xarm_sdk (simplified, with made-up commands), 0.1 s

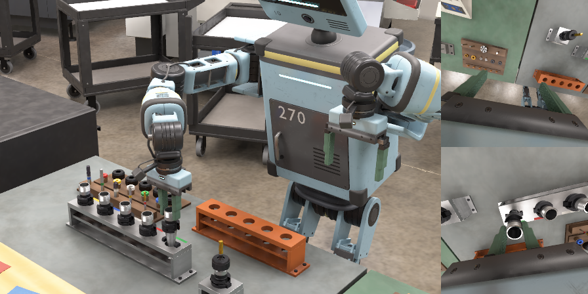R 564 -86 175, -2 0 -100, 0 -100 0, 32. L 457 356 401, 0 0 -100, 0 -100 0, 110. Base. Camera 1644 998 1021, -70 -59 -40, -65 76 0
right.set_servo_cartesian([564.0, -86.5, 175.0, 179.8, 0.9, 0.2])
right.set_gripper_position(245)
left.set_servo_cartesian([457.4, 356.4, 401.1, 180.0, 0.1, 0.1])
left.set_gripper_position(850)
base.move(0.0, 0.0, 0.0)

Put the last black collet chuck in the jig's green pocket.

right.set_servo_cartesian([563.2, -85.8, 147.0, 179.8, 0.9, 0.2])
right.set_gripper_position(0)
left.set_servo_cartesian([457.0, 356.6, 401.3, 180.0, 0.1, 0.1])
base.move(-0.2, -0.1, 0.0)
